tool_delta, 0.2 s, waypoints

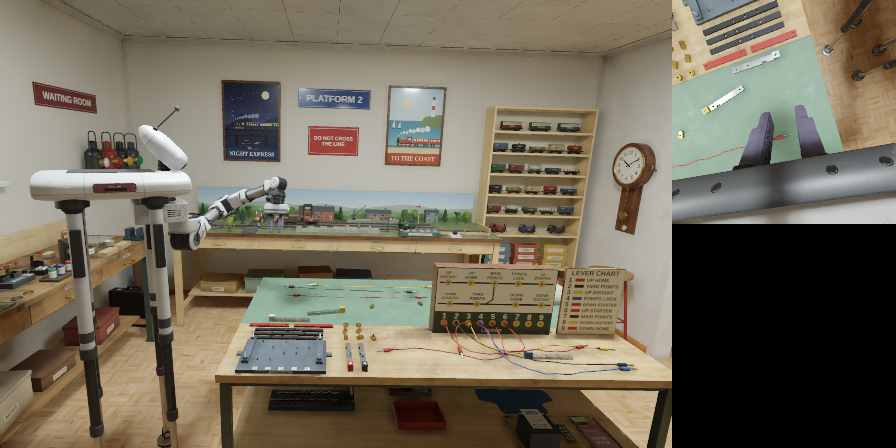R -273 391 1765, -2 94 -35, -100 1 7, 26. Base. Camera 766, 1 20 98, 100 -3 0

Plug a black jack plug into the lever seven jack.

R500500500 B543558500
